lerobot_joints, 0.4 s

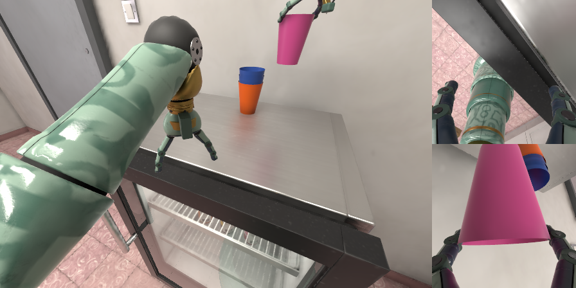R joints 54 55 -25 84 -130 72 106, 530 -384 268, 73 -8 -68, 12 99 0, 71, tips 0 -42 97, 0 40 97. L joints 30 -12 -38 86 9 -115 133, 353 -63 55, 0 0 -100, 0 -100 0, 83, tips 0 50 96, 0 -49 97. Torso joints 481. Camera 115 -32 249, 78 -28 -56, -34 -94 0
{"right_j1.pos": 53.5, "right_j2.pos": 55.1, "right_j3.pos": -24.7, "right_j4.pos": 84.3, "right_j5.pos": -130.0, "right_j6.pos": 71.8, "right_j7.pos": 105.8, "right_grip.pos": 85, "right_thumb_x.pos": 0.0, "right_thumb_y.pos": -41.5, "right_thumb_z.pos": 96.8, "right_index_x.pos": 0.0, "right_index_y.pos": 40.3, "right_index_z.pos": 97.1, "left_j1.pos": 30.3, "left_j2.pos": -11.7, "left_j3.pos": -37.9, "left_j4.pos": 86.2, "left_j5.pos": 9.5, "left_j6.pos": -115.1, "left_j7.pos": 132.6, "left_grip.pos": 100, "left_thumb_x.pos": 0.0, "left_thumb_y.pos": 49.6, "left_thumb_z.pos": 96.4, "left_index_x.pos": 0.0, "left_index_y.pos": -49.3, "left_index_z.pos": 96.7, "t1.pos": 481.2}

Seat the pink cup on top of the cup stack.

{"right_j1.pos": 68.4, "right_j2.pos": 37.9, "right_j3.pos": -32.4, "right_j4.pos": 61.6, "right_j5.pos": -139.8, "right_j6.pos": 67.9, "right_j7.pos": 102.6, "right_grip.pos": 68, "right_thumb_x.pos": 0.0, "right_thumb_y.pos": -34.2, "right_thumb_z.pos": 98.3, "right_index_x.pos": 0.0, "right_index_y.pos": 26.7, "right_index_z.pos": 98.5, "left_j1.pos": 30.2, "left_j2.pos": -11.7, "left_j3.pos": -38.0, "left_j4.pos": 86.3, "left_j5.pos": 9.4, "left_j6.pos": -115.1, "left_j7.pos": 132.7, "left_grip.pos": 100, "left_thumb_x.pos": 0.0, "left_thumb_y.pos": 49.6, "left_thumb_z.pos": 96.4, "left_index_x.pos": 0.0, "left_index_y.pos": -49.3, "left_index_z.pos": 96.7, "t1.pos": 481.2}
